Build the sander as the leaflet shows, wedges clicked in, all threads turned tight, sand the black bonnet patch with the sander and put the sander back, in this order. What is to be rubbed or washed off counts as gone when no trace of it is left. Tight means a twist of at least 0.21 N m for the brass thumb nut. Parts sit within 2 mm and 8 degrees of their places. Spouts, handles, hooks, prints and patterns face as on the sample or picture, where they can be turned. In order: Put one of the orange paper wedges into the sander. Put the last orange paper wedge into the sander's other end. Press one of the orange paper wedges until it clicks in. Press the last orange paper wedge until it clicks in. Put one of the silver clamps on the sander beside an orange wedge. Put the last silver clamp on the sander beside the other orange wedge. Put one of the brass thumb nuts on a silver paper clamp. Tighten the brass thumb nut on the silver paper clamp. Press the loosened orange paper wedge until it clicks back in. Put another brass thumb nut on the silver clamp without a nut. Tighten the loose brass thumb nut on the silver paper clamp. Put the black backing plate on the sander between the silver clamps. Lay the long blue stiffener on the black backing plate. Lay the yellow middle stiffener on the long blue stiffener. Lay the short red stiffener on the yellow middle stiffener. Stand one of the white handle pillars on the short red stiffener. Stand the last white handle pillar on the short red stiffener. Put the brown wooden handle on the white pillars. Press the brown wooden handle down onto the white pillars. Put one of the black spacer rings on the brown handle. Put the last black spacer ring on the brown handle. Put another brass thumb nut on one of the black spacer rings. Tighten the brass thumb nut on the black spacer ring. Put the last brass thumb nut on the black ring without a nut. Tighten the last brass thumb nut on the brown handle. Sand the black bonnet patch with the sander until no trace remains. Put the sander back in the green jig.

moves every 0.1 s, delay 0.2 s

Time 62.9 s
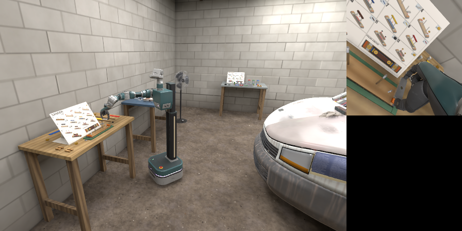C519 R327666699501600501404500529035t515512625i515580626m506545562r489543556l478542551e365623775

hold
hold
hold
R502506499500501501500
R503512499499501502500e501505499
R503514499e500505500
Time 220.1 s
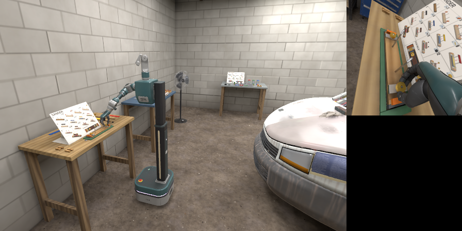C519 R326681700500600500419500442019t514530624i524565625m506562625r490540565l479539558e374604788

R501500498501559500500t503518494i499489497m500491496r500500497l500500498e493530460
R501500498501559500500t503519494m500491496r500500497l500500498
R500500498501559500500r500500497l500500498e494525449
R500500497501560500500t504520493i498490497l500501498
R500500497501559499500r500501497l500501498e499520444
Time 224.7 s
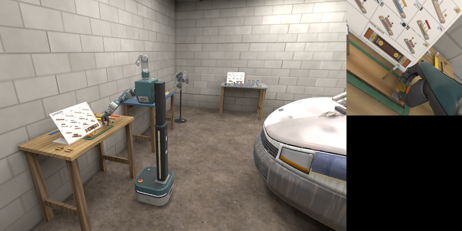C519 R327681699500600499407500537018t513530624i524564625m506562624r490540560l479540555e373621770

R500500498501555500500e493496454
R500500498501537500500e490485470
R499500499501517500500t507522492i498488496r500501499l500501499
hold
hold
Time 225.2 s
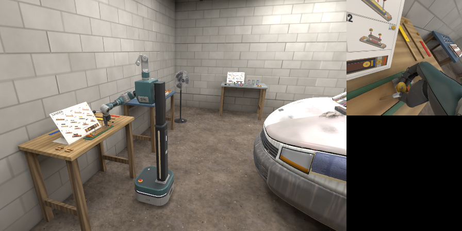C519 R327681699500600500471500596018t512530624i524564625m506562625r490541558l479541552e370625748

Rt507518495i498490497m500494498
R499500499500499500500t502507498i499496499m500498499
Rt500499500i500501500m500501500
R500500499500495500500t500499500i500501500m500501500
R500500499499476501500t500499500i500502500m500502500
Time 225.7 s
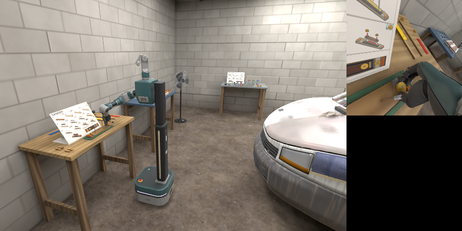C519 R327681699500600500474500597019t512530624i525565625m506563625r490541557l478542551e370624747

R500500500499456500500t501498500i500502500m500502500
R501500501499444500500t500496500i500504500m500504500e506500548
R501499501499441500500t500496500i500502500
R501500501499441501500i500501500m500502500
R500498501499441501500t501499500i499500500r500499504l501498502
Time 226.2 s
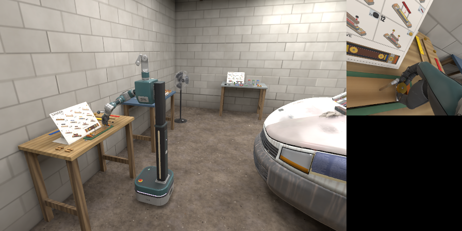C519 R326681699501600500425501566028t512525624i525569626m506567625r490541557l478542551e370622759

R501500500499441500500t502500500l500499503e508475548
R500499500499441500500t502500500l500498506e507470542
R500499499499442500500t502500500m501501500r500500505e503464532
R500499499499445500500l501499504
R499499499498464501500
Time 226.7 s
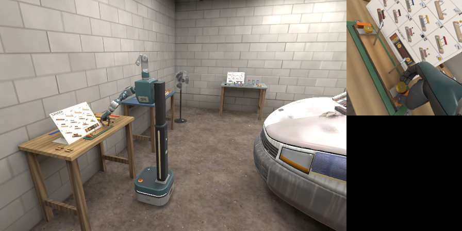C519 R326681700501600501405501470030t514524624i524570626m506569625r491540561l478539556e374613782

R498498499498484501500r499500502
Rl500500501
Rr500500501
hold
R501501499500501499500t500504500i500494500m500496500
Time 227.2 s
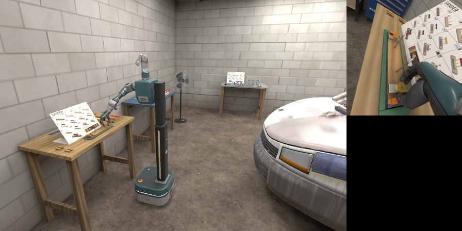C519 R326680700500600500426500433031t515524624i524570626m507569625r490540566l479539559e374602788

hold
R500500498500501499500t500504500i500494499m500496500
R500500499500501500500t500504500i500499499m500496500
Rt500499500m500496500
R501500499500501500500m500498500
R501500499501511500500t501508498i499495499m499497498r500500499l500500499e500505498
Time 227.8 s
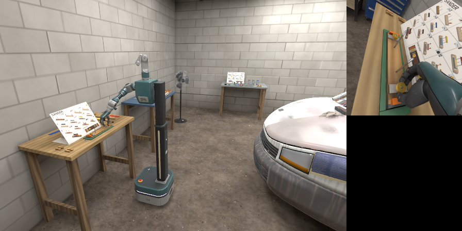C519 R326681700501600500425500434023t515527624i524565625m507565625r490540566l479539560e374603788

R502501499501530500500t501516496i498492498m499494497r500500497l500500497
R502500499501548500500t501513497l501500497
R501500499501557500500t502514496i498492498m500494498r500500497e498535472
R501500498501559500500t503515496i498491498m500493498r500500497l501501497
R500500498502559500500t503518494i498490497m500492497e492526453
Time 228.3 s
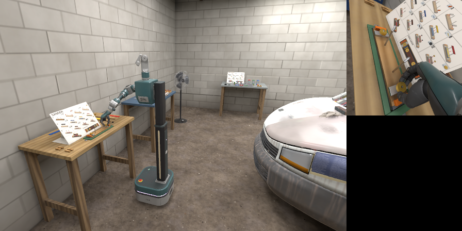C519 R326681700501600500407501464020t514529624i524565625m506564625r490540563l479539557e375610785

R500500498502559500500t503520494i499489497m500492497r500500497l500500498
R500500498502559499500r500500497l500500498e495522446
R500500498501559499500i498491497l500500498
R500500497501558499500r499501498l500501498e499512448
R501500498502550500500t506521494e493494457
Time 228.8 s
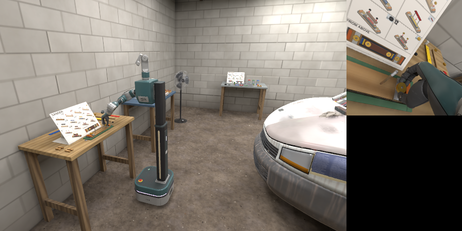C519 R326681699501600499420501560019t513529624i525563625m506563625r491540559l479540554e372624763

R500500498502530500500
R500500499501512500500t506520494i498490497r500501499l500501499e495491490
hold
hold
R500500499t506518495r500501499
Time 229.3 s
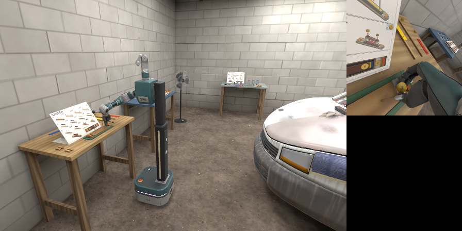C519 R327681699500600500475500597019t512530624i524564625m506563625r490541557l478541552e370625747

R500500499500499500500t503508498i499496499m500496499
Rt500499500i500501500m500501500r500499500
R500500499499495500500r500499501
R500500499499476500500t500499500i500502500m500502500
R500500500499456500500t500498500i500502500m500502500
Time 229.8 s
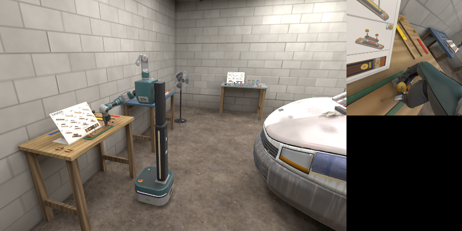C519 R327681699500600500475500597021t513528624i524565625m506564625r490542556l478541551e370624747

R501500501499444500500t500497500i500503500m500502500e506500547
R502500502499441500500t500497500i500501500
R502500501499441501500
R500498500499441501500t501499500i500501500m500501500r500499504l500499504
R501499500499441500500t502500500l500499503e508475548
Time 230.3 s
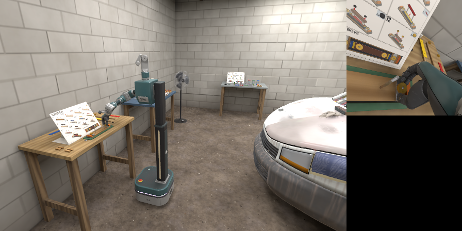C519 R326681699501600500418501558028t512525624i524568625m506568625r490541557l478541551e371623764

R500500500499441500500r500501505l500500504
R500500500498442500500m500501500r500500505l501499504e504466533
R500499499498446500500t501500500
R499498499498464501500r500500502l501499503
R499499499498484501500r500500501l500500502
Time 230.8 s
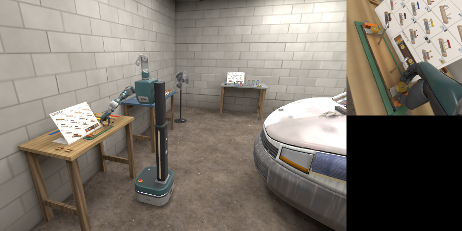C519 R327681699501600501408501461029t515525624i524569625m506569625r490541563l478540556e374610785

Rr500500501
Rl500500501
hold
R500499499t500504500i500496500m500495500
hold
R500498499501500500500t500504500i500496500m500495500
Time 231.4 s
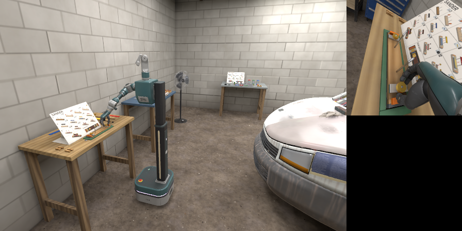C519 R326681700500600499425500433030t515525624i524569625m506569625r490540566l479539560e374603788

R500499499501501500500t500504500i500495500m500495500
Rt500499500i499500500m500495500
Rm500494500
R502500499500510499500t500507498i499496499m500497498
R502501499501531499500t501515496i499492498m500494496r500500497l500500497e502521493
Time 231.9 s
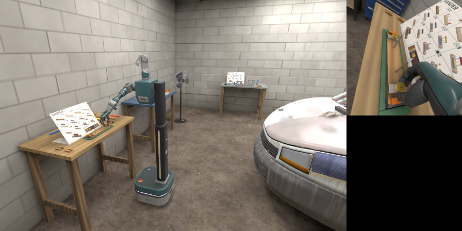C519 R326680700500600500425500434021t515528625i524565626m506562626r490540566l479539560e374603788

R503501499501549500500t502519495i499490498m500492496l501500497
R502500498501557501500t502519495i499489497m500491496r500500497e497533471
R501500497501558500500t503520494i499488497m500490496r500500497l501501498
R500500497502558500500l500500498
R500500497502558500500r500500497l500500498e493525450
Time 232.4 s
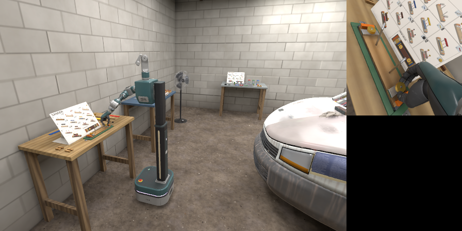C519 R326681700501600499401501484018t514530624i524564626m506561625r490540563l479539557e374613782

R501500497502558500500t505521493i498490497m499491496r500500497l500500498
R500500497501557500500
R500500497501557500500r500501498l500501498e499513447
R500500497501548500500e494496458
R499500497501528500500
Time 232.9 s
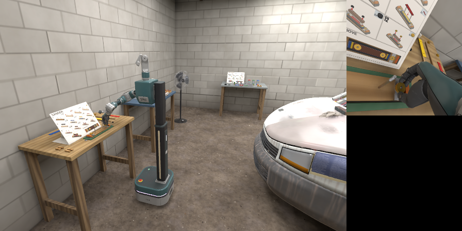C519 R327680700501600499432501573018t513529624i524563625m506561625r491540559l479540554e372626759

R499500498t507521493i498490496r499501499l500501499
R499500499500501500500
hold
Rt506517495i499491498m500492497r500501499
Rt502507498i500497499m500497499
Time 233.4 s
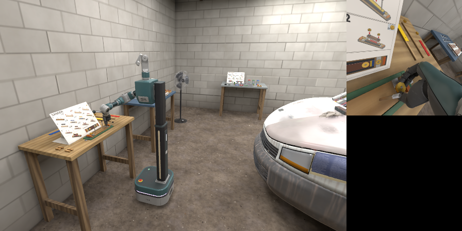C519 R327681699500600500470500595018t513529624i524563625m506561625r490542557l478542552e371626748

Rt500499500i500501500m500501500r500499500
R499500498500499500500t500499500m500501500r500499501
R499500498500496500500t500499500i500502500m500502500
R500500499500479500500t501498500i500502500m500502500
R500500500499459500500t501496500i500504500m500504500
R501500501499446500500t500497500i500503500m500503499
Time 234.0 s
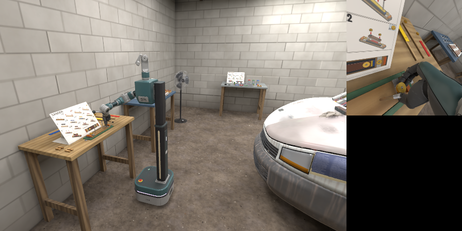C519 R326681699501600500468500595022t513527624i524565625m506563626r490541557l478542552e371625748

R501499501499443501500t500499500m500503499
R502499501499443501500m500503500r500500502l501498502
R501499501499443500500t501500500r500498503l501498503
R501500500499443500500r500499506l501498504
R500500500499442500500t501500500l500499505e508472542
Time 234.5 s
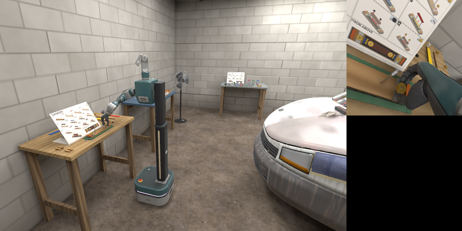C519 R326681699500600500408500539030t513524624i524569625m506569625r490541558l479541552e371619769

R500499499498442500500
R499498499498445500500r500500502l500500503e499459521
R499499499498463500500r500500502
Rr500500502
hold
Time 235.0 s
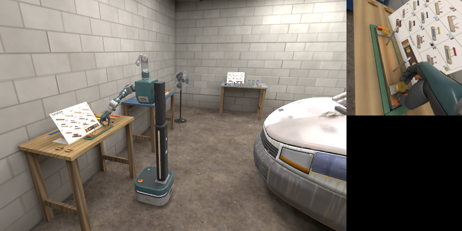C519 R327681700501600501417501445030t514524624i524569625m506570625r490540564l479539558e374605787

R500499499500500500500
hold
hold
Rt500504500i500495500m500495500
hold
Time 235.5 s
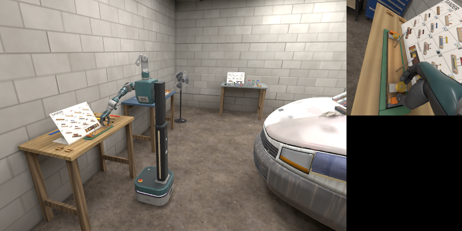C519 R326681700500600500426500433030t515524624i524569625m506570625r490540566l479539559e373600787

R501500498500501501500t500504500i500498500m500495500
Rt500504500i500501500m500495500
Rt500499500m500495500
R501500499500504500500t501503499i499496499m500498499
R501501499500523499500t502511497i499492498m500495497r500501498l500500498
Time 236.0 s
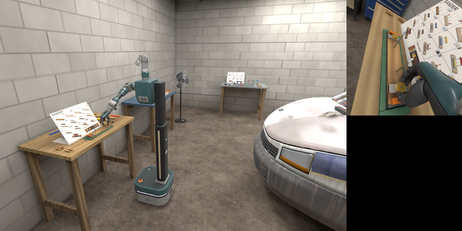C519 R326681700500600500425500434023t514528624i524568626m506564626r490540566l479539559e373601787

R502501499501544499500t501512497r500500497l501500497
R502500498501556500500t502513497m500495498r500500497e499537476
R501500498501559501500t503514496i499492498m499494498r500500497l501501497
R500500498501560500500t504516495m499493497r500500497e492528456
R500500497501560500500t504518494i498491497r500500497l500500498
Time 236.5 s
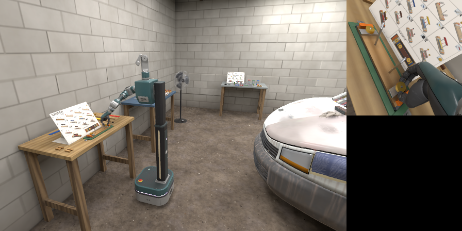C519 R326681700501600500401500486019t513530624i524565625m506562625r490540563l479539557e374612783

R500500497501559500500t504519494i498491497m500493497r500500497l500500498e495524446
R500500497501559500500l500500498
R499500498501560500500t506519494r500501498l500501498e500516445
R500500497501556499500e494499451
R499500498501537500500e492489469
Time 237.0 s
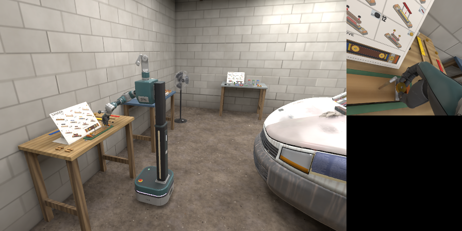C519 R327681699500600499436501577018t512530624i524564625m506561624r490540558l479540553e372625760

R499499498501516500500t507519494r499501499l500501499
hold
hold
R499500499t506514496i499493499m500494498r500501499
R499500499500499500500t502505499i500498499m500498499r501500500
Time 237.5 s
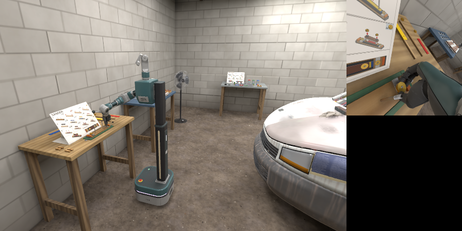C519 R327681699500600500474500597018t512530623i524564625m506562624r490542557l478541551e370624747

Rt500499500i500501500m500501500r500499500
R499500499500495500500t500499500m500501500
R499500499500477501500t500498500i500502500m500502500
R500500500499456501500t501498500i500502500m500502500
R501499501499444500500t501497500i500503500m500502500e506500548
R501499501499441500500t500498500i500501500
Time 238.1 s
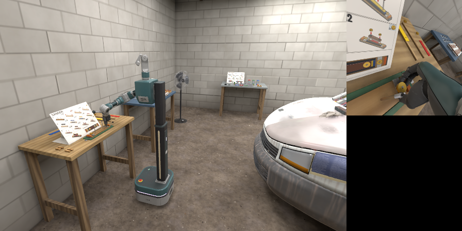C519 R326681699500600500463500593022t511528624i524567625m506565625r490541557l478541551e370624750

R501500501500441500500i500499500
R500499501499441501500t501499500i500499500m500502500r500500502l500499502
R501500500499441501500t502499500r500499506l500499503e508474549
R501499500499441500500i500501500m501502500
R500499500499442500500t502500500l501499505e503465532
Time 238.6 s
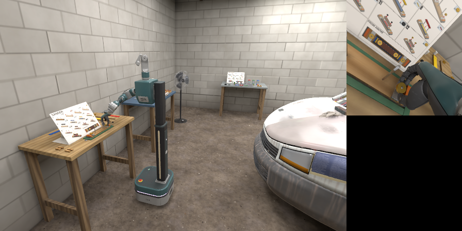C519 R326681699500600500402500520027t512525624i524568625m506567625r490541557l478541552e373619774

R499500499499445500500r500500502
R498499499498463501500r500500502l501499504
Rr500500502l500500502
Rr500500502
Rl500500501
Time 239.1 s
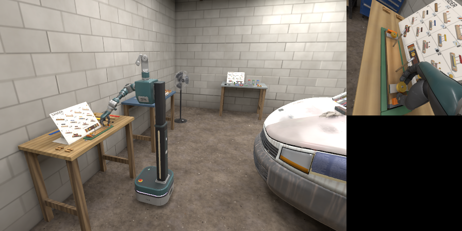C519 R326681700500600500424500435029t515525624i524569625m507569625r490540564l479539558e374603787

hold
Rt500503500i500496500m500495500
R501499500501500499500
R501499500501501499500i499496500m500495500
Rt500503501i499501500m499500500
Rt500500501
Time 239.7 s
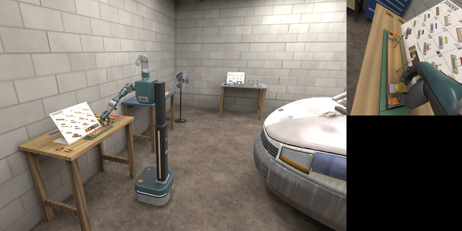C519 R326681700500600500426500433024t515527624i524566625m507565625r490540566l479539560e374603788

R501500499t501505499i499496499m500496499l500500499
R501501499500510500500t501513496i499491498m500492497r500500497l500500497
R502501499501531500500t502519493i499488497m500489496l501500497e503523494
R502500499501549500500r500500497
R501500498501557500500t502518494i498488497m500490497r500500497l501501498e497534471
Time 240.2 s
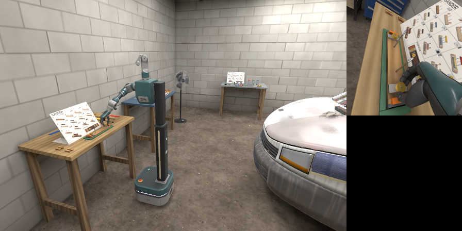C519 R326681700501600500422501437021t515529624i523566625m506563625r490540565l478539558e374604788

R501500498501558500500l501501498
R501500498502558500500t503519494m500491497r500500497l500500498e492526454
R501500498502558500500i498490497r500501497l500500498
R500500497501558500500e496522447
R500500497501557500500t505520494r500501498l500501498
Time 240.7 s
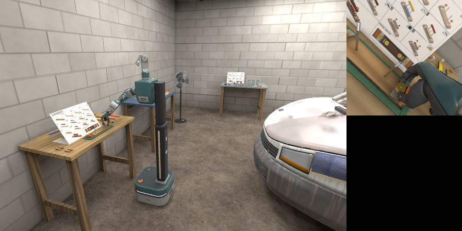C519 R326681700500600499403501523019t514529624i524564625m506562625r490540560l479540555e373619774

R500500497501557499500e499513447
R500501497501548499500e495499458
R500500497501527500500t507520494r500501499l500501499
R500500498500509500500
hold
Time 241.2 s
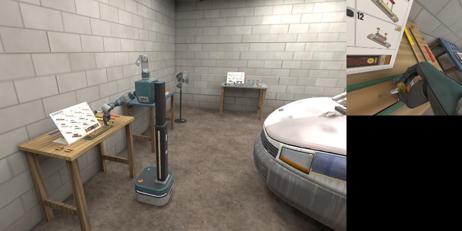C519 R327681699500600500462500592019t513529624i524564625m506562625r490541557l478541552e372627750

Rm499491496r499501499
Rt505516496i498492498m499493497
Rt502506499i499497499m500497499r500501500
R500500499500499500500t499500500i500501500m501501500r501499501
Rt500499500m501502500
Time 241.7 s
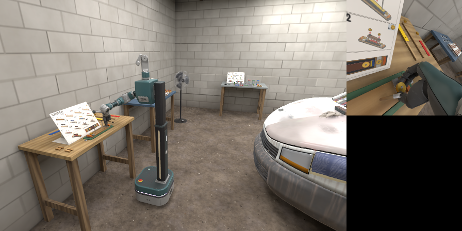C519 R327681699500600500470500595019t514529624i524564625m505562625r490542556l478542551e371626748

R500500498500496500500t500499500i500502500m500502500
R500500499500479500500t500498500i500502500m500502500e496492516
R500500500499459500500t500496500i500503500m500504500
R501500501499446500500t500498500e501490547
R501500501499443500500i500501500m501502500
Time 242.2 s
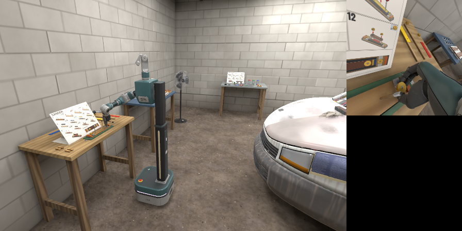C519 R326681699500600500460500592024t513527624i524567625m506565625r491541557l478542551e371625750

R501499501499443500500t501500500m500502500r500499502l501498502
R501499500499443500500r499499506l501498503e506477550
R501499500499442500500t501500500l500498506
R500500500498442500500t501500500r500499504e507470541
R500500500498443500500r500500502l500500503
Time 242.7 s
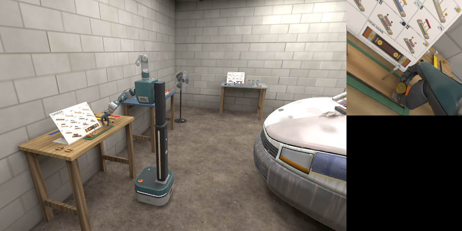C519 R326681699501600501402501520029t514525624i524569625m506569625r491540560l479540553e372617774

R500499499498445500500r500500502l501500502e499461520
R499499499498463500500r500500502
R498499499499484501500r500500502l500500501
hold
R500499499
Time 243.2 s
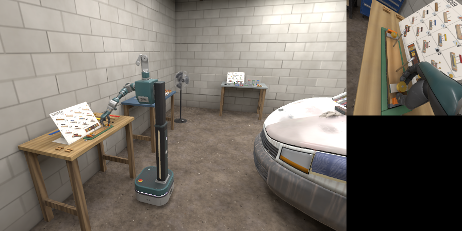C519 R326681700500600501424501435029t515525624i524569625m506569625r490540565l479539559e373601787

hold
Rt500504500i500495500m500495500
R500500499499501500500
Rt500504500i500495500m500495500
R501499499t500499500i499500500m500495500
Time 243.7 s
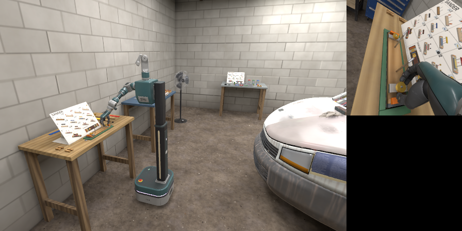C519 R326681700500600500426500433025t515527624i524567625m506566625r490540566l478539559e373601787

R501499499500501500500t500499500i499499500m500499500
Rt501508498i499495498m500497498r500500499
R502501499501511499500t501516496i499491498m500493497r500500497l501500497
R502501499501531499500t502519495i499490497m500492496
R502500498501549499500m500492496r500500497e501533483
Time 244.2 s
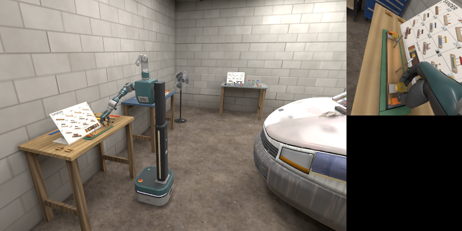C519 R326681700500600499424500435022t515528624i524565625m506563625r490540565l479539559e373602788

R501500498501556500500t503519494i498488497m500490496r500500497l501500498
R501500498501558500500t503519494r500500497l501501498e493529462
R501500498501558500500r500500497l500500498
R501500497502558500500t504521493r500500497l500500498e493525450
R500500497502558499500
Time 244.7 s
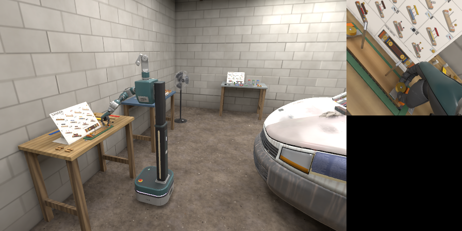C519 R326681700501600498401501513020t514529624i524564626m507562625r490540561l479540555e373615779

R500500497502558499500r500501498l500501498
R500500497501558499500e501516447
R500500497501548499500e496501458
R500500498501527500500t505521493r499501499l500501499
R500500499501509500500
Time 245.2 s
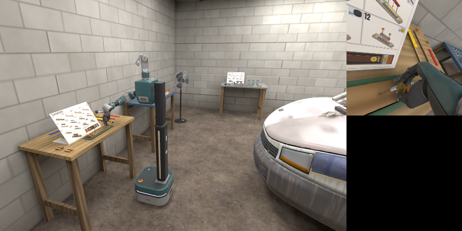C519 R327681699501600499456501590020t513528624i524563626m507563625r491540558l479540552e372627754

hold
Rt506521493r500502499l500501499
Rt505517495i499492497m499492497r500501499
Rt502506499i499497499m500497499l501500500
R500500499500499500500t500499500i500501500m500501500r500499501l500499501
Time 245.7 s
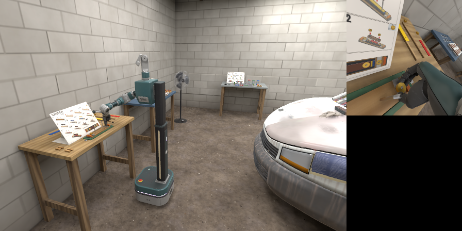C519 R327681699501600500470501595020t513529624i524563626m507563625r490542556l478542551e371626748

Rt500499500i500501500
R501500499500497500500t500499500i500502500m500502500
R501500499500480500500t500498500i500502500m500502500e497491517
R501500500499459501500t500496500i500504500m500504500
R501500502499446501500t500498500e502491547
R502500502499443500500t501499500r500500502l501500501
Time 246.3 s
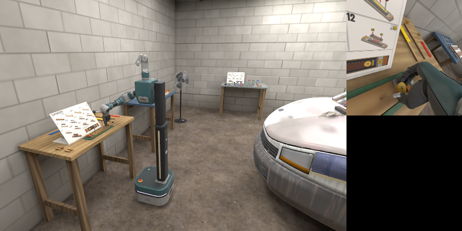C519 R326681699501600500461501592025t513526624i524566626m506566625r490541557l478541552e371625750

R501499501499442500500r500500504l500500503
R500499500499442501500t502500500r500499503l500499503e506476550
R500499500499443501500r500499506l501497504
R500499500499443501500l501498503e507471541
R500499499498443500500r500500504l501499503
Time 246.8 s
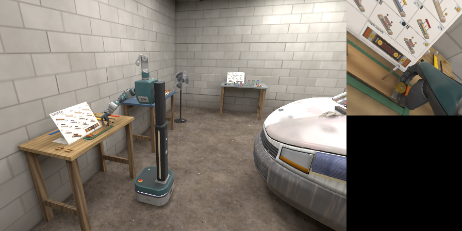C519 R326681699501600500402501520030t514524624i524569625m506569625r490541560l478541554e372618774

R500499499498445500500e499462520
R499499499498463500500
R498499499499484501500l500501501
hold
R500499499t500501500
